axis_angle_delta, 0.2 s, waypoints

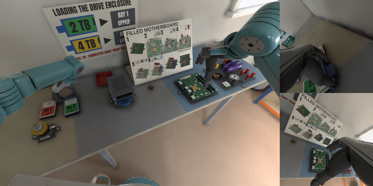R 489 -180 270, 0 0 -100, 100 0 0, 96, tips 15 -12 123, 21 106 124, 4 106 125. L 506 440 17, 0 0 -100, 48 -88 0, 51, tips 15 -12 124, 21 -76 126, 4 -81 125. Base. Head 6 52. Camera 130 7 577, 62 6 -78, 10 -100 0

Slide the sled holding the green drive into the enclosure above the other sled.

left position: 0.0 0.0 0.0; gripper: 4.9; thumb: 0.0 0.0 0.0; index: 0.0 0.5 0.0; middle: 0.0 0.0 0.1
base: 0.0 0.0 0.0
